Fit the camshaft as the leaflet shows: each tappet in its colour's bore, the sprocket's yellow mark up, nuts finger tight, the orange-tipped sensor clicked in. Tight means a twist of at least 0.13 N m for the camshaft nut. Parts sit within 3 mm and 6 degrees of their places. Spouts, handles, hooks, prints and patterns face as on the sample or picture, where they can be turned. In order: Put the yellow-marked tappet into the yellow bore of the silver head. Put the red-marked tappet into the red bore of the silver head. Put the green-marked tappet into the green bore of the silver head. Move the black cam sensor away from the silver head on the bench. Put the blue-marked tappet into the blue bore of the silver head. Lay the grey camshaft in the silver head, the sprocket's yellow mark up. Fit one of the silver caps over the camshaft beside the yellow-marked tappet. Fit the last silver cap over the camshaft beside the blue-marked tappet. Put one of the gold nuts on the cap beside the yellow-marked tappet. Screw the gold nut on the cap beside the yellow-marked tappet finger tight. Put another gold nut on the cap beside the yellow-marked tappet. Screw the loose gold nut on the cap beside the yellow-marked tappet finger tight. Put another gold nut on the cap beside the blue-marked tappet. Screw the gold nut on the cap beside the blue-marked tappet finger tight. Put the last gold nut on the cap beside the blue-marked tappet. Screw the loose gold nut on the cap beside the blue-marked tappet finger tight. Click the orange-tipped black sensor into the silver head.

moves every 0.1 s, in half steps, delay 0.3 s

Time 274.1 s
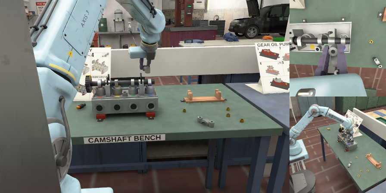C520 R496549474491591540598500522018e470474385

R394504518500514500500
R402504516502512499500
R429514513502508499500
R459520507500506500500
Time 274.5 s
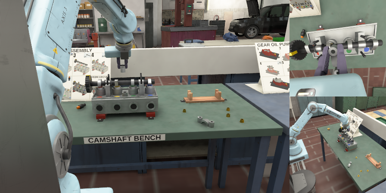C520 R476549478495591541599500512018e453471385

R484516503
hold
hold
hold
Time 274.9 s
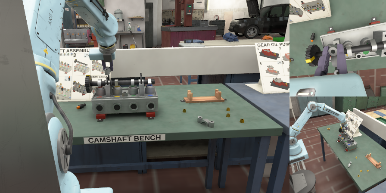C520 R459553480498591541600500505018e442473386

hold
R502504499
R502508499
R501512497502502499500
R501512497
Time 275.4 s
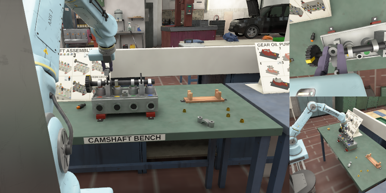C520 R459553480498591542600500505018e442473386

R500510500
R500512500
R500512500
R500510500
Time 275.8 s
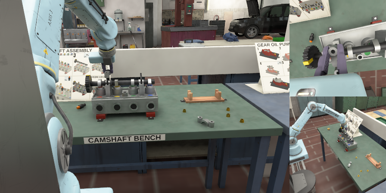C520 R460555480499591542600499504018e441474386

R500510500
R500510500
R500512500
R500512500
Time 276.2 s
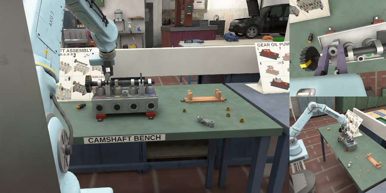C520 R460558480499591542600499504018e441475387

R500510500
R500510500
R500512500e511502504
R502512499e511502504
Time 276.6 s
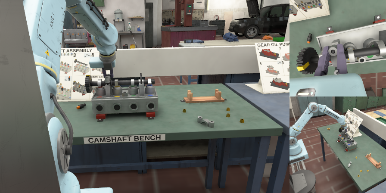C520 R459560480499591542600499504018e442475388

R502510499
R500508500
hold
hold
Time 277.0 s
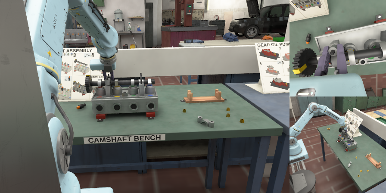C520 R460563480499591542600499504018e443476389

R502502499500500500510
R503502501500500500508
R503502501
hold
hold
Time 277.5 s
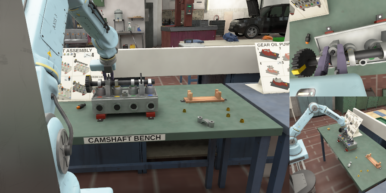C520 R460563480499591542600499504018e443476389

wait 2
R502476499
R504454498
R519440494500496500500
R540444486501492502500
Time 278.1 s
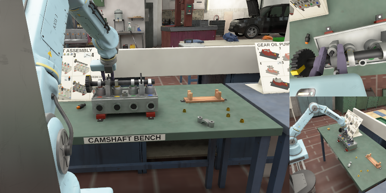C520 R460563480499591542600499504026e443476389

R568462476502486504500
R586480467502482504500
R598490464503482503500
R598492464503482503500
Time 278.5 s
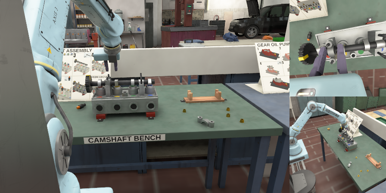C520 R466551478496590543600500508026e446471385

R598500464503482503500
R597512467505480502500
R591528468505480502500
R589542468506480504500
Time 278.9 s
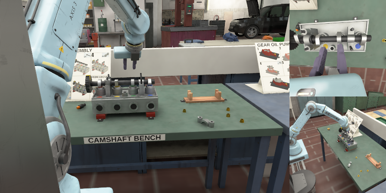C520 R487549470488589544598502522026e463468380

R587550469506482504500e587528493
R587552469505484502500e585534494
R585552470505486502500e581538494
R585552470505486502500e580544492
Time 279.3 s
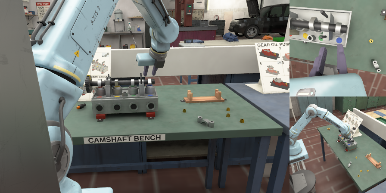C520 R507556463480587545593503537026e480470377

R586554467505484502500
R587554469507484501500
R585552470507484501500
R585552470507484501500
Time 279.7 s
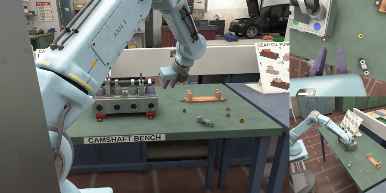C520 R526567456473585546588503547026e498478376

R584552468508486503500
R579550471508486503500
R563540478505488502500
R545530484503492501500
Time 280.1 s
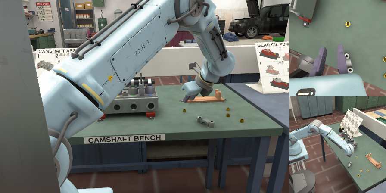C520 R545579449466582546582501558026e515491373

R523514492
hold
R500498500
hold
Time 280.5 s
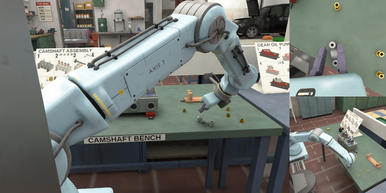C520 R557587444461579547577500564026e526504371

R498502501500500500505
R489518505
R480534509
R479538507500502500500
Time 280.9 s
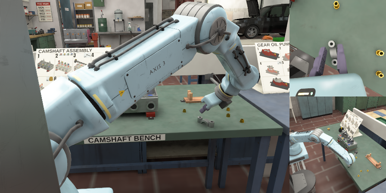C520 R557587444461579547577500564026e527505371

R486534504
R494528501
R496524500
R497514499
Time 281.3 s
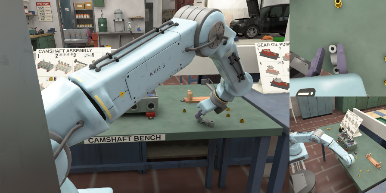C520 R554594445461579547577500563031e526507372

hold
hold
hold
R499500498500500500479
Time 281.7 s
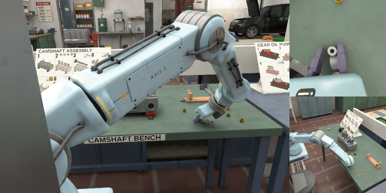C520 R553598445461579547577500563031e527509373

R497500499
R497500499
hold
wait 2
R500498500
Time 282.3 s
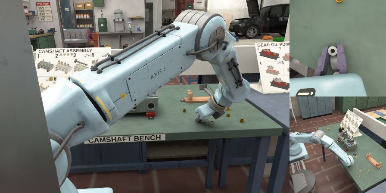C520 R553598445461579547577500563019e527509373

R500492500
R496472502
R488450508499502498500
R468436521499510498500
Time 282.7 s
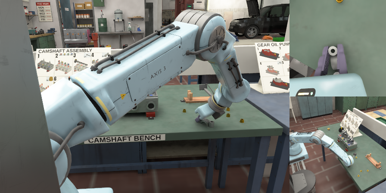C520 R553598445461579547577500563018e527509373

R445434534497518499500e452432504
R433434541497520497500e442430509
R432434544497522497500
R432436544497522499500
